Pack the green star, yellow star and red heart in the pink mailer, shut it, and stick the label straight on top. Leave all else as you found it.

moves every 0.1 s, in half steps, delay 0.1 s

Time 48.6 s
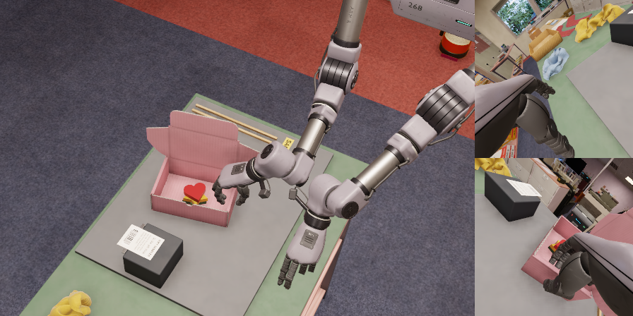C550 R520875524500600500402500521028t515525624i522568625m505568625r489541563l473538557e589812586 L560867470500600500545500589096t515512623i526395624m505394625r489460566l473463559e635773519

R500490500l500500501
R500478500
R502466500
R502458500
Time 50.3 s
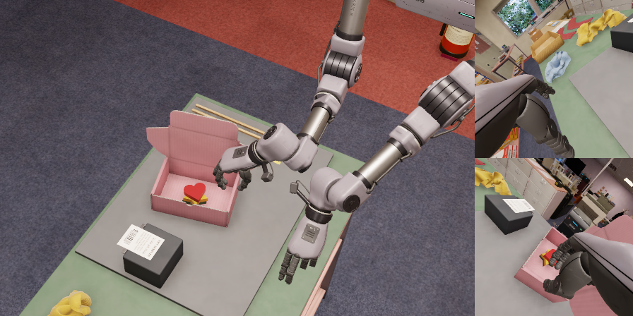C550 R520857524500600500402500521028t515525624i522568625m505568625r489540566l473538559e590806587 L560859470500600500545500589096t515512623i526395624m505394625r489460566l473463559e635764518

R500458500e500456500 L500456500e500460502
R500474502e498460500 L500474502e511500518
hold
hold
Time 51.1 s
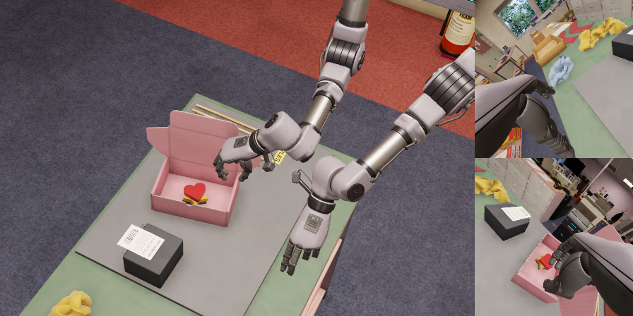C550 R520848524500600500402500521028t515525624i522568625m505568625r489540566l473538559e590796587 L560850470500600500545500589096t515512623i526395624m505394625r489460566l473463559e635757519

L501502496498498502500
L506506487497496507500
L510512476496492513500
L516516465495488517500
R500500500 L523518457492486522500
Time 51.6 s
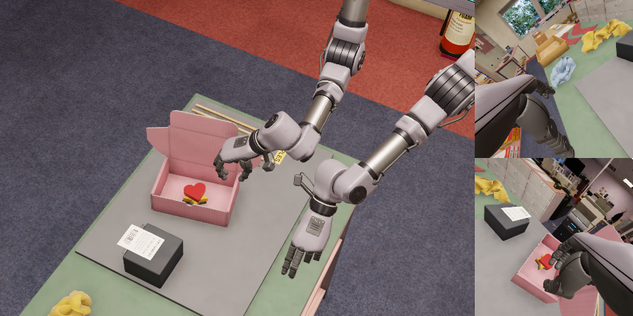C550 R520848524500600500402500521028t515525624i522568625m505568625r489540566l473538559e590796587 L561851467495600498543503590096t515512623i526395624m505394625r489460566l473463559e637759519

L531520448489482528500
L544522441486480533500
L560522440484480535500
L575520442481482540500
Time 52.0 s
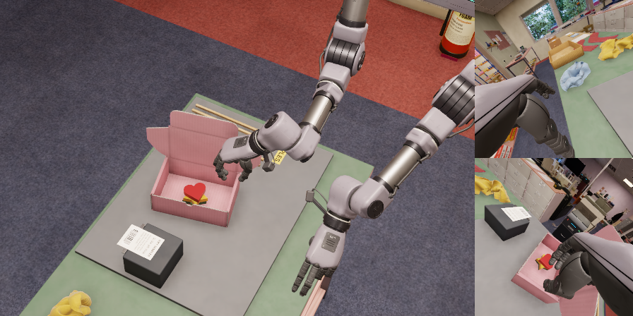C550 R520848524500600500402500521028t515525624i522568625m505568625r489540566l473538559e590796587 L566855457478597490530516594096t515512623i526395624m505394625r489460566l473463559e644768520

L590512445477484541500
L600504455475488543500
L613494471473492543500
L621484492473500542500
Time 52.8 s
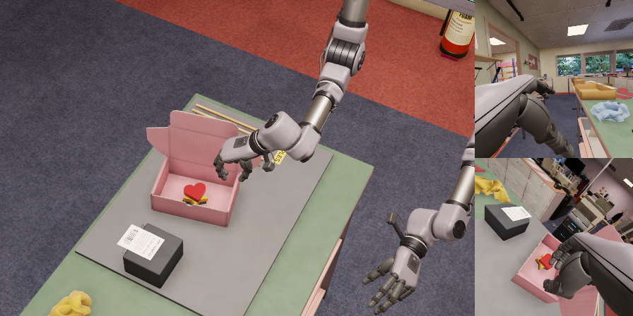C550 R520848524500600500402500521028t515525624i522568625m505568625r489540566l473538559e590796587 L606852445431562462502553585096t515512623i526395624m505394625r489460566l473463559e683796540

L630472609498528523500
L621476616505528517500
L612480624513526514500
L598480624520526509500
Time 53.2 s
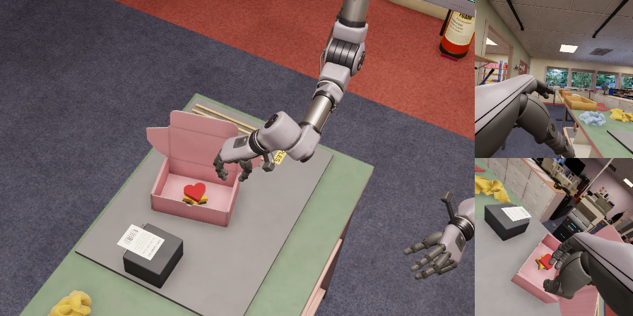C550 R520848524500600500402500521028t515525624i522568625m505568625r489540566l473538559e590796587 L632846466417549475508556582096t515512623i526395624m505394625r489460566l473463559e711799558

L586476629523528506500
L574470629525528506500
L560466627527528505500
L545462626529528505500
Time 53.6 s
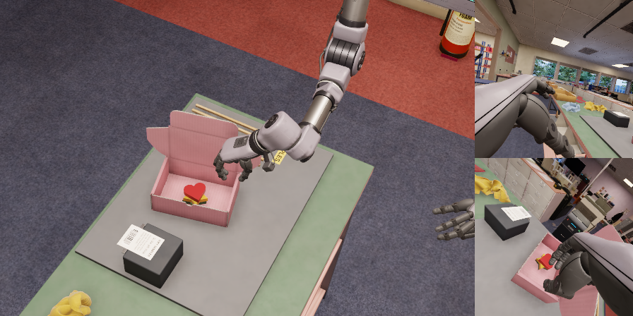C550 R520848524500600500402500521028t515525624i522568625m505568625r489540566l473538559e590796587 L650841492412547498522544587096t515512623i526395624m505394625r489460566l473463559e736790572

L534460618529526505500
L526458609529524505500
L522458600527524505500
L516460589525522504500
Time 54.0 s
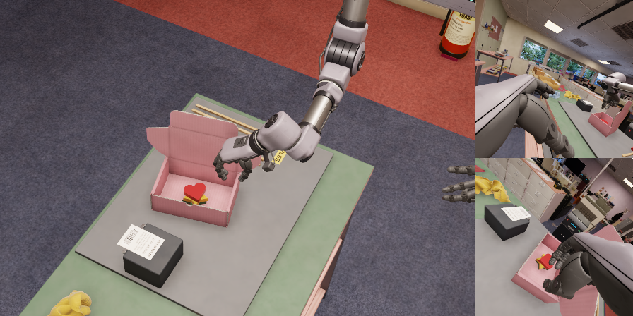C550 R520848524500600500402500521028t515525624i522568625m505568625r489540566l473538559e590796587 L658832518413543523537526589096t515512623i526395624m505394625r489460566l473463559e754777580

L511466573523518502500
L507472560519514503500
L504476546514510501500
L503484530509508503500
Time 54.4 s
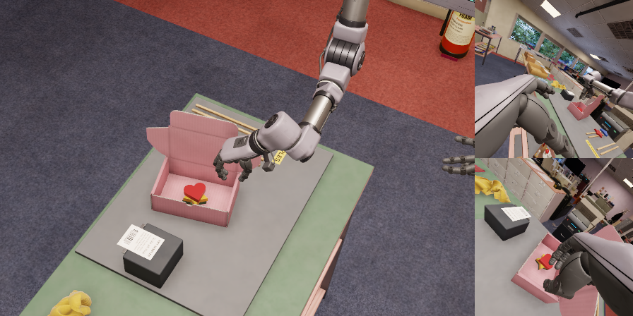C550 R520848524500600500402500521028t515525624i522568625m505568625r489540566l473538559e590796587 L662825534416536541548512587096t515512623i526395624m505394625r489460566l473463559e762767582

L501492516
L501498504
hold
hold
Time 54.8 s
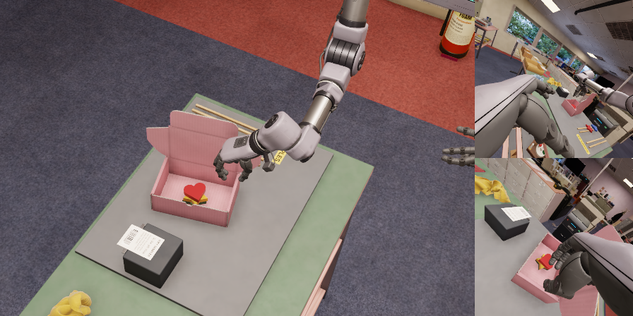C550 R520848524500600500402500521028t515525624i522568625m505568625r489540566l473538559e590796587 L662822539417534545551509586096t515512623i526395624m505394625r489460566l473463559e764764582

hold
B500498500
B502494501
L498500500502500500500 B505487503
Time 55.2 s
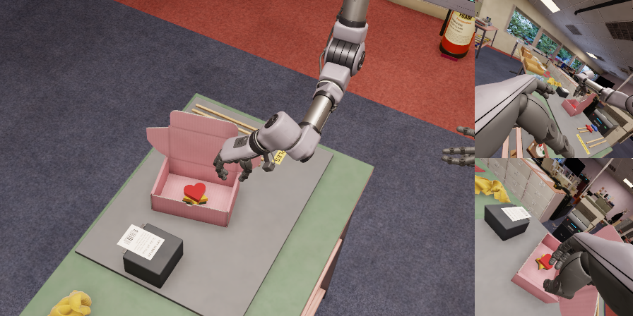C550 R520848524500600500402500521028t515525624i522568625m505568625r489540566l473538559e590796587 L662822539417534545551510586096t515512623i526395624m505394625r489460566l473463559e764764582

B508479505
L498500500500500500500 B511471507
B514464509
B516458510
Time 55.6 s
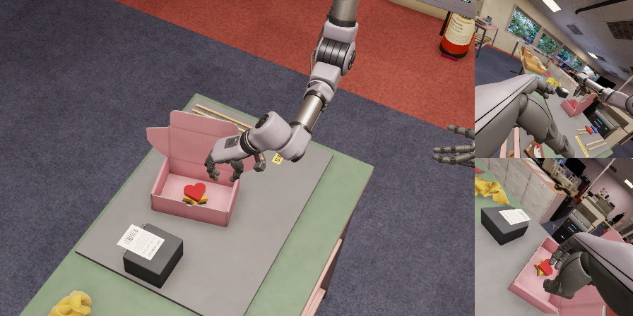C550 R513848524500600500402500520028t515525624i522568625m505568625r489540566l473538559e582796587 L655822540417534544550509586096t515512623i526395624m505394625r489460566l473463559e756764584

B519452511
B520447512
B523441514
B524438515
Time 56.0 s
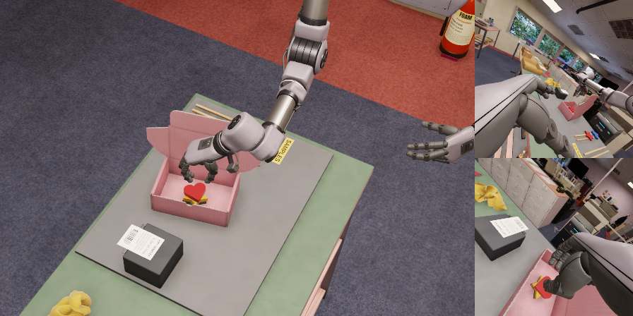C550 R495848521500600500401500517028t515525624i522568625m505568625r489540566l473538559e562796587 L636823542416534542547509588096t515512623i526395624m505394625r489460566l473463559e736764589

B526434516
B527432517
B527430517
B527430517
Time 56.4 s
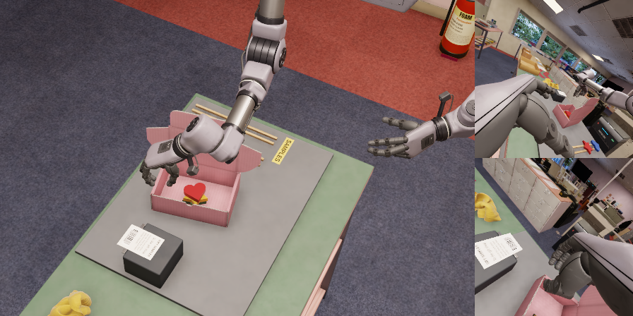C550 R470848517500600500401500512028t515525624i522568625m505568625r489540566l473538559e535796586 L610823544414534538543509590096t515512623i526395624m505394625r489460566l473463559e708764596

B527430517
B528430517
B527431516
B526433515
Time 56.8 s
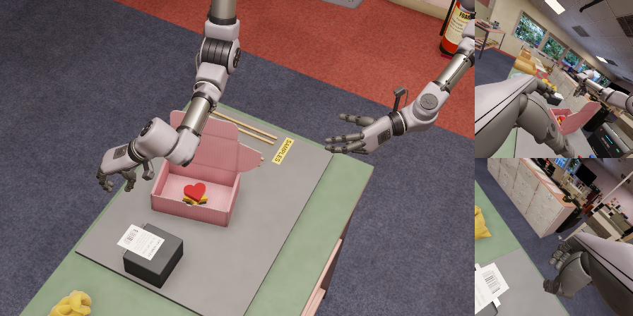C550 R444848511500600500400500507028t515525624i522568625m505568625r489540566l473538559e505796583 L583823545412534534539509592096t515512623i526395624m505394625r489460566l473463559e678764601

B524438515
B523441514
B521447513
B519451512
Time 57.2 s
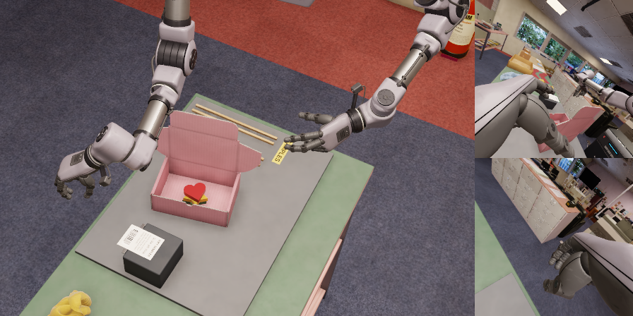C550 R419848505500600500400500503028t515525624i522568625m505568625r489540566l473538559e478796579 L557823544411534530535509593096t515512623i526395624m505394625r489460566l473463559e650764605

B516457511
B513463508
B511471506
B509479505
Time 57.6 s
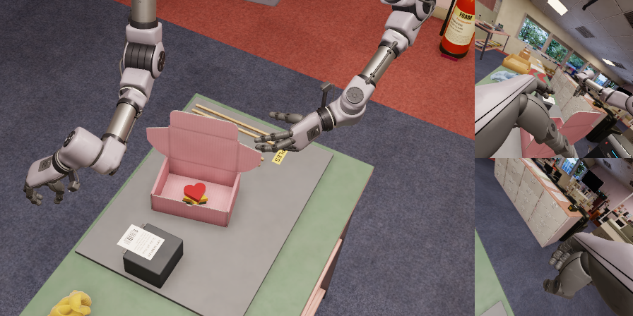C550 R403848500500600500400500500028t515525624i522568625m505568625r489540566l473538559e459796576 L539823544410534527532509594096t515512623i526395624m505394625r489460566l473463559e630764607

B506486504
hold
hold
hold
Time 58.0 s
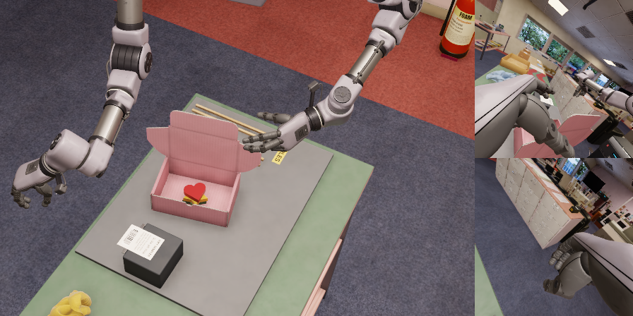C550 R397848498500600500400500499028t515525624i522568625m505568625r489540566l473538559e452796574 L532823543410534526531509595096t515512623i526395624m505394625r489460566l473463559e623764607

hold
hold
R512500512493492493500t500499500i500501500m500501500 L498498502506496497500t500497501i500502501m500503500
R527500524485484486500 L497496505509492492500t500494501i499506501m500506500
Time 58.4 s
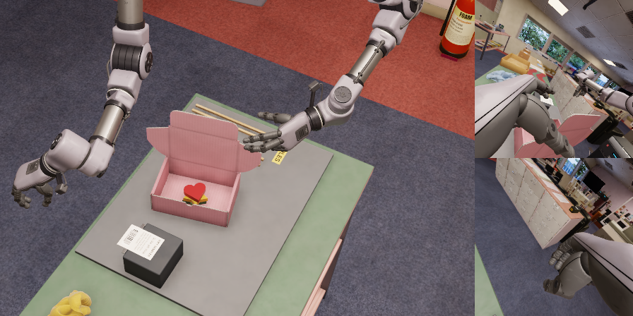C550 R398848498500600500400500499028t515525624i522568625m505568625r489540566l473538559e452796574 L533823543410534526531509595096t515512623i526395624m505394625r489460566l473463559e623764607

R540502540480476479500 L496494509511488492500t500491501i499509501m500509500
R546500542475470474500 L495494505511488492500t500490500i499510500m500510500
R549496548471466475500 L496496503507492495500t500490500i499510500m500511500
R552492550471464477500 Lt500490500i499510500m500511500
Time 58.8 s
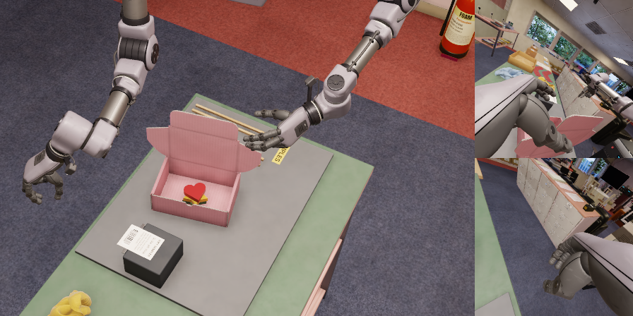C550 R405848503514598488402512483030t515524624i522569625m505569625r489540566l473538559e455800589 L532822544410537523525501597084t515503624i525404626m505403625r489460566l473463559e622762613

R558488552471462477500 Lt500489500i499510500m500511500
R558486552471462477500 L500500500t500489500i499510500m500511500
R561484554471462477500 Lt500489500i499511500m500511500
R563482554472464479500 Lt500489500i499511500m500511500
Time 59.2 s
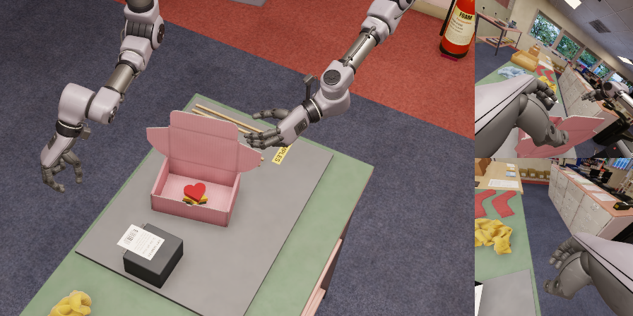C550 R418845513534591475413520455030t515524624i522569625m505569625r489540566l473538559e457800612 L532821544410538522523500597058t515490624i524417626m505417625r489460566l473463559e621762614

R569478557472464479500 Lt500490500i499507500m500510500
R572476560471462477500 Lt500492500i500505500m500505500
R575474566471462475500 Lt500498500i500504500m500503500
R578474569471464473500 Lt500501500i500502500
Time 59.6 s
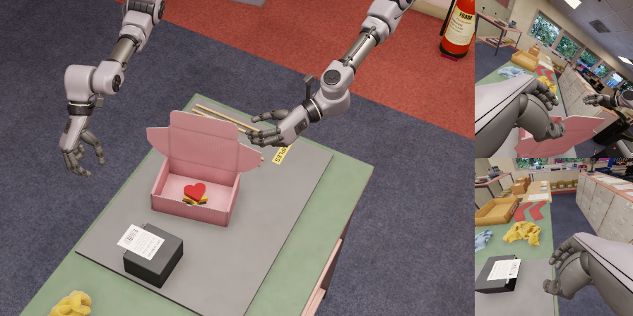C550 R432841524553579469431519431030t515524624i522569625m505569625r489540566l473538559e456796632 L532821544410538522523500597034t515478624i523428626m505429625r489460566l473463559e621762614

R580472573471464473500 Lt500497499i500504499m500504499r500500499
R581468579471464473500 Lt500499500i500501500m500501500r500501500
R578464581473468472500 Lt500498500i500501500m500501500r500501500
R574462582477470472500 Li500499500m500499500r500500501
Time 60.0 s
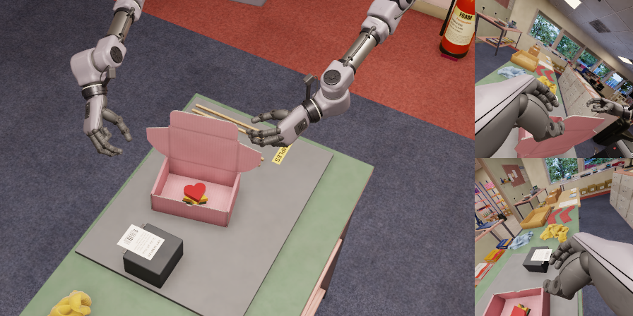C550 R450834539573561470454513412030t515524624i522569625m505569625r489540566l473538559e449786652 L532821544410538522523500597029t515476624i522432625m505432625r489460566l473463559e621762614

R567460577477474474500 Lm500499500
R557462569480478477500
R542470551485484482500
R527478536490488488500
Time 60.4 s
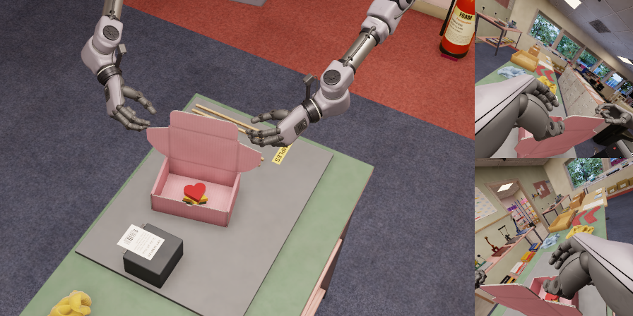C550 R465825554587543476471503404030t515524624i522569625m505569625r489540566l473538559e438773665 L532821544410538522523500597030t515476624i522431625m505431625r489460567l473463559e621762614

R513490518
R503498506498496498500
R500502500
hold
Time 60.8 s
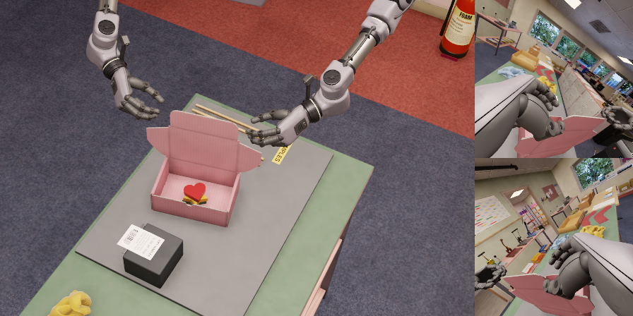C550 R469821559590538478476500403030t515524624i522569625m505569625r489540566l473538559e434770667 L532821544410538522523500597030t515476624i522431625m505431625r489460567l473463559e621762614

R502502500 L498500500
R516506497 L486506503
R528512495t500501500i500499500m500498500 L471510507t500499500i500501500m500501500
R537516491t500504500i500496500m500495500 L461516509t500496500i500504500m500504500
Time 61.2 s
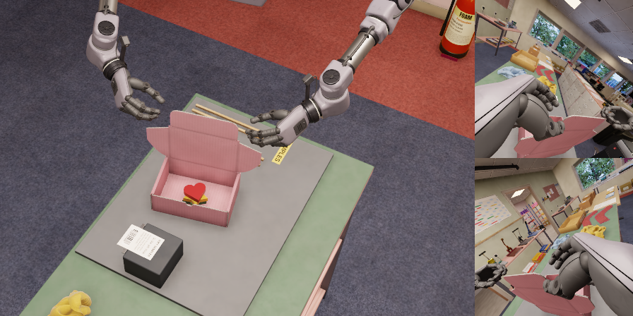C550 R469822559590538479477500403030t515524624i522569625m505569625r489540566l473538559e436771667 L531822544410538522523500597030t515476624i522431625m505431625r489460567l473463559e619763616

R541516491m500495500 L459516509
R539514491t500504500i500496500m500495500 L463514507t500496500i500504500m500505500
R533514494t500504500i500496500m500495500 L469512508t500496500i500504500m500505500
R517508495i500496500m500495500 L480508504i500504500m500505500
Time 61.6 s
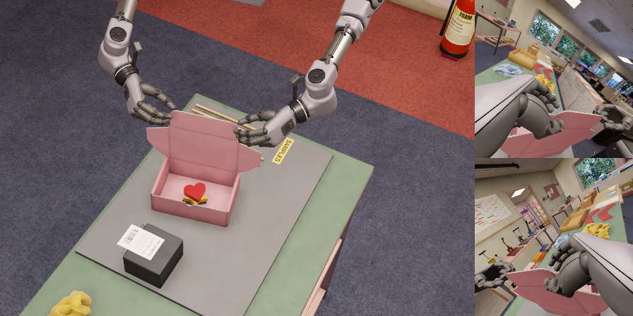C550 R477825557590538478477500403022t515528624i522565625m505564625r489540566l473538559e453775664 L523825546410538522523500597022t515472624i522435625m505435625r489460567l473463559e602771626

Rt500503500i500495500m500494500 Lt500497500i500505500m500505500
R500500500t500503500i500495500m500494500 Lt500496500i500505500m500505500
Rt500504500i500495500m500494500 L500500500i500505500m500505500
Rt500504500i500495500m500494500 Lt499496500i500505500m500505500
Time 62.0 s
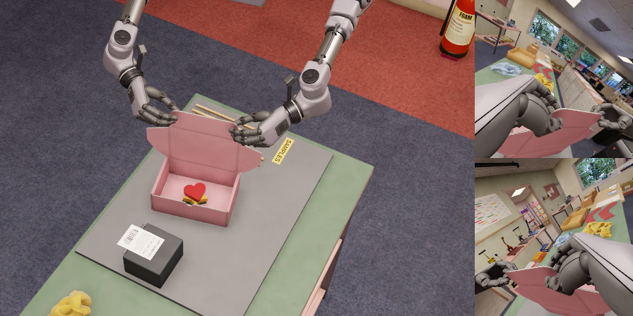C550 R480826556590538479477500403012t515532624i522560625m505557626r489540566l473538559e458776663 L521826547410538522523500597012t516468624i522440625m505441625r489460567l473463559e596773628

Rt500504500i500495500 Lt499496500i500505500m500505500
Rt500504500i500495500 Lt500496500i500505500m500505500
Rt500504500i500495500m500499499 Lt500499500i500501500m500501500
Rt500501500i500498500m500498499 Lt501494498i500502499m500502499r500500499
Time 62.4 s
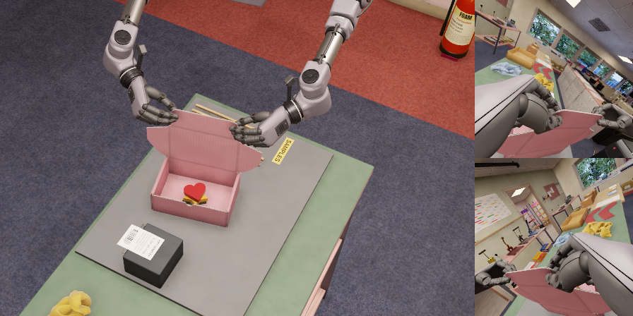C550 R480826556590538479477500403002t515536624i521554625m505552626r489540566l473538559e458776663 L521826547410538522523500597002t515464625i521446626m505447625r489460567l473463559e596773628

Rt501507498i500497498m500494497r500500499 Lt502487495i500505497m500505496r500500497l500500498
Rt501514495i500494497m500491496r500500497l500500497 Lt502481492i499508496m500508495
Rt502519492i499491496m500489494 Lt502483493r500500497l500500497
Rr500500497 Li499508497m500509496r500500497
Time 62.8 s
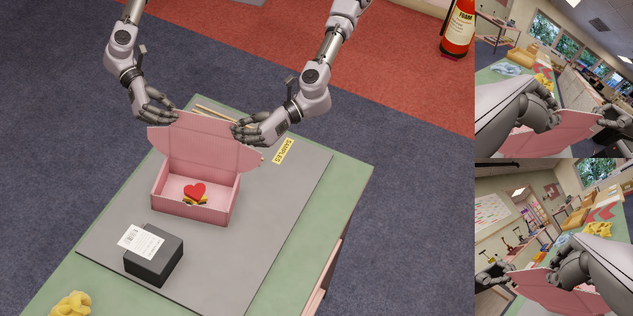C550 R480826556590538479477500403000t515538624i521552625m505551626r489540565l473538559e458776663 L521826547410538522523500597000t515461623i521448624m505448625r489460564l473463558e596773628

Rt502518493i499491496m500489494r500500497l500500498 Lr500500497l500500498
R498500498504500499500l500500498 L502500498502500500500r500500497l500500498
R497500494512500498500r500500497l500500498 L501500494512500498500m500509495r500500497l500500498
R496500491519500494500 L498500490520500496500
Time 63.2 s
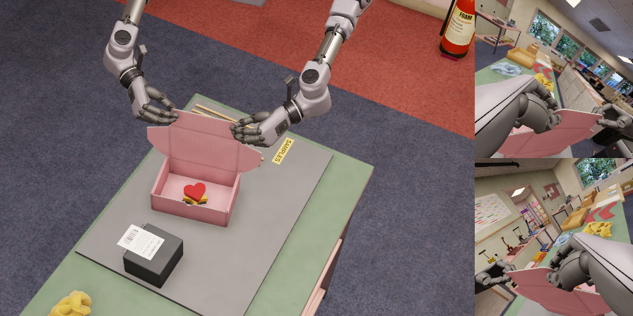C550 R480826556590538479477500403000t515538624i521551625m505551625r489540561l473538555e459776663 L521826547410538522523499597000t515461623i521448624m505448625r489460561l473463555e596773628

R496500489523500494500r500501497l500501498 L498500488523500494500r500499497l500499498
R496502491526500495500 L498502490523500494500
R498502490526500495500 L500502490523500494500
R496502489526500495500i499492497r500501498l500501498 L500502488525500493500t502483494r500499499l500499499
